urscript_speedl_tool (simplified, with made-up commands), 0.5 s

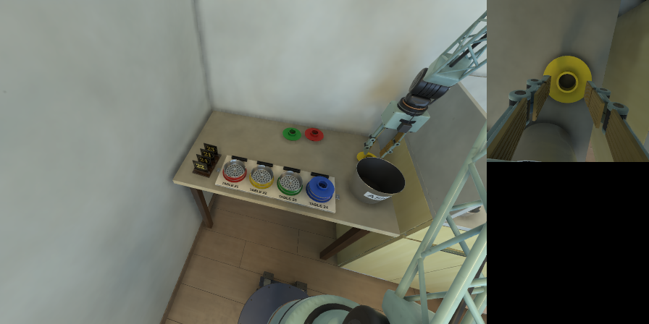R 629 680 605, 0 100 0, 97 0 -26, 62. Base. Camera 758, 0 79 62, 100 0 0

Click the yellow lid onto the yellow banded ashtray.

speedl(in_tool([0.000, -0.002, 0.079, 0.00, 0.00, 0.00]), a=5)
rq_move(165)
set_base([0.000, 0.000, 0.000])
